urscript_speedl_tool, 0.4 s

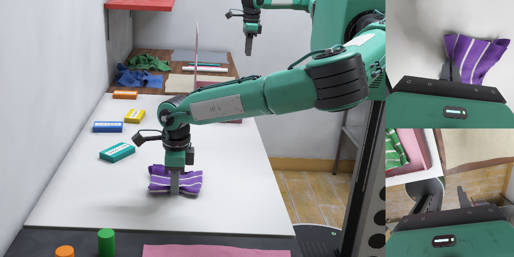R 245 378 1793, 0 100 0, 2 0 100, 36. L -22 557 961, 0 100 5, 0 -5 100, 3. Base. Camera 570, 2 38 93, 100 -4 0

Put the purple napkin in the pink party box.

speedl(in_tool([0.001, -0.001, 0.000, 0.00, 0.00, 0.00]), a=5) # right
rq_move(171) # right
speedl(in_tool([0.000, 0.011, -0.052, 0.00, 0.00, 0.00]), a=5) # left
rq_move(254) # left
set_base([0.000, 0.000, 0.000])
